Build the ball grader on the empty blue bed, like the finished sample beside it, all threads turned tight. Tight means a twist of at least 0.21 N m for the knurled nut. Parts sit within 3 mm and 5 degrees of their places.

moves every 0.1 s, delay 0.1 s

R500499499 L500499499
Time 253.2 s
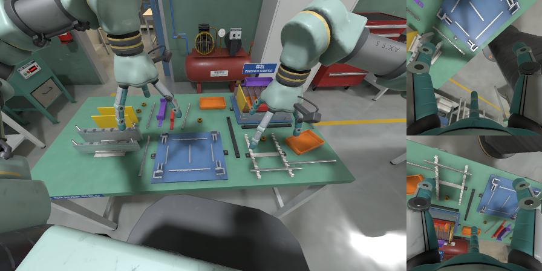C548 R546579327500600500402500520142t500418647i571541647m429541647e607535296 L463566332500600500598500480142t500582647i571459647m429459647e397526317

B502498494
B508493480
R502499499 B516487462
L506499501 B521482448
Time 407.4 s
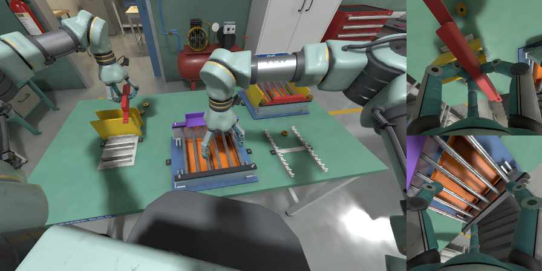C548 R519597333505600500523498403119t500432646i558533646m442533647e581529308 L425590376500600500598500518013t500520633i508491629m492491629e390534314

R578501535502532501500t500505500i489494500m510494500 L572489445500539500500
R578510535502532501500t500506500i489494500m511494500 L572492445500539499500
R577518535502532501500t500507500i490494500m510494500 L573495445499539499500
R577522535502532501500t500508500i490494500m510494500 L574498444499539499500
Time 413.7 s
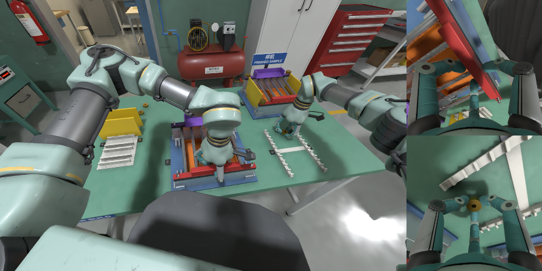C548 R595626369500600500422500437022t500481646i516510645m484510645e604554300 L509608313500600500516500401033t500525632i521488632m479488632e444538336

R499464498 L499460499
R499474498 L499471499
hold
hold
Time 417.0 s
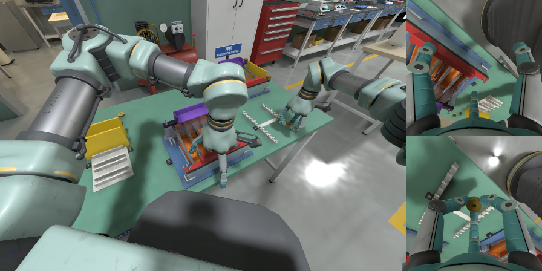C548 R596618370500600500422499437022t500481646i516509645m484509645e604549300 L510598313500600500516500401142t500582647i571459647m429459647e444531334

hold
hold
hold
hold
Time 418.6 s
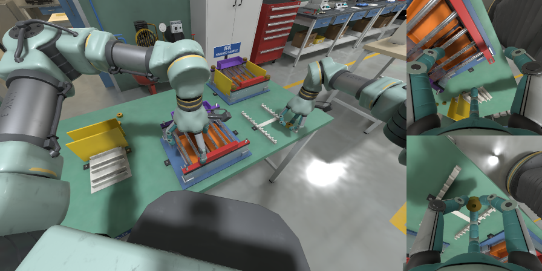C548 R595617369500600500422500437022t500480646i517509645m483509645e605548300 L486591328500600500552500415112t500566647i554469646m445469646e415529328

L425488546500464500500t500494500i489506500m511506500
L425491547500464500500t500493500i489506500m510506500
L424494547500464501500t500492500i489506500m511506500
L424497547500464501500t500491500i490506500m510506500
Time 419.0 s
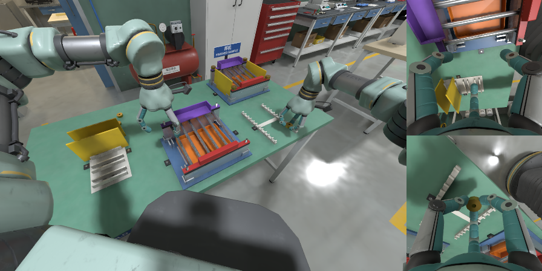C548 R595617369500600500422500437022t500480646i517509645m483509645e605548300 L464588343501600500579499439090t500559647i543475646m457475646e399530320

L424500547500464501500t500491500i490506500m510506500
L424503547500465501500t500491500i490506500m510506500
L425506547501465501500t500489500i490506500m510506500
L425508547501465501500t500488500i496503500m504502500
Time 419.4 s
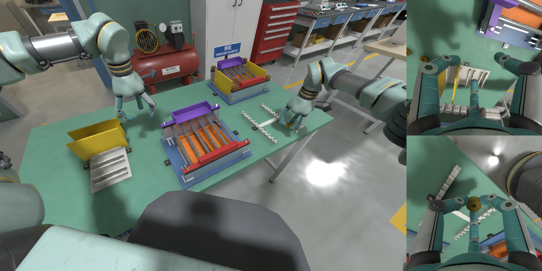C548 R595617369500600500422500437022t500480646i517509645m483509645e605548300 L436589361501600499598499481060t500546647i529483647m470483647e386533311

L425510547501464501500t500488500i496502500m504502500
L426512547500464501500t500488500i498501500
L427515546500465501500t500495499i492505498m509505498
L432521544501468501500t500497500i499501500m501501500
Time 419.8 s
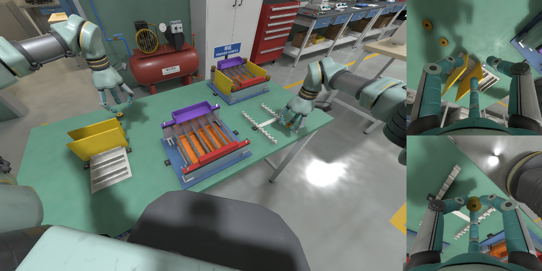C548 R595617369500600500422500437022t500480646i517509645m483509645e605548300 L411593377501600499598499522044t500532647i525486646m475485646e385536311

L441529538501472501500t500495498i495503498m505503498
L461539526501481501500t500487496i488507495m512507495
L480546513501490501500t500499501i503498501m498499501
L494548504t500503502
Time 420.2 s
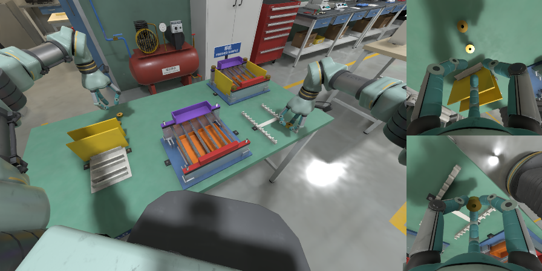C548 R595617369500600500422500437022t500480646i517509645m483509645e605548299 L394605387501600499589500546026t500524644i517490643m483490644e390543316

L500547500501499501500
L502542499
L502536499
L502523499
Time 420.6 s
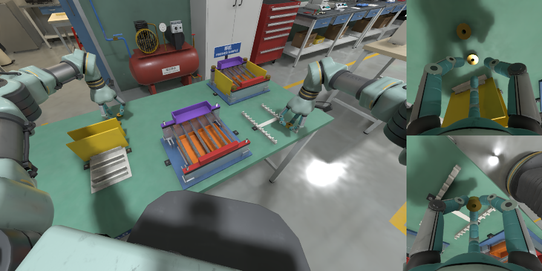C548 R595617369500600500422500437022t500480646i517509645m483509645e605548299 L394620388500600499588500547042t500529647i526485647m475486647e391551317

hold
hold
hold
L501498498
hold
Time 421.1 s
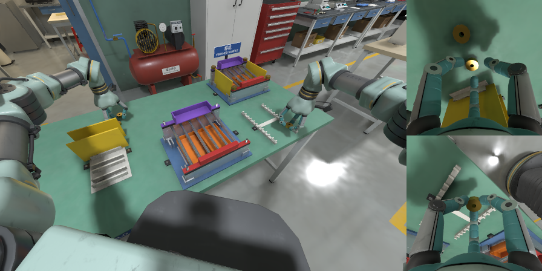C548 R595617369500600500422500437022t500480646i517509645m483509645e605548299 L394624388500600500588500547043t500529647i526485647m475486647e391553317

Rm524484483
L501498498
L502498498
hold
L502497498
hold
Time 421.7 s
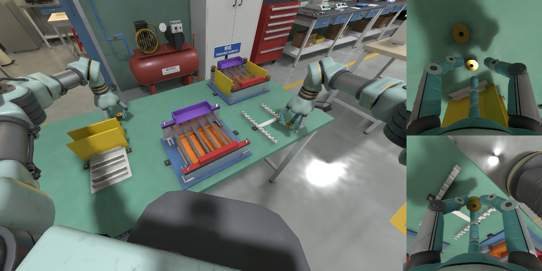C548 R595617369500600500422500437022t500481646i517509645m484509645e605548299 L394624387500600500588500547043t500529647i526485647m475486647e391553317

hold
L501498498
hold
L499501497
L496507495500499500500
L495513494
L497516494
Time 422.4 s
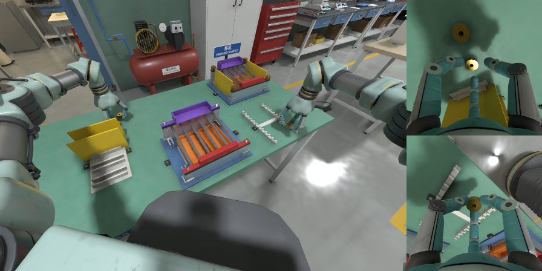C548 R595617369500600500422500437022t500481646i517509645m484509645e605548299 L394625387500600500588500547043t500529647i526485647m475486647e390554317

L499514496
hold
hold
L501499498
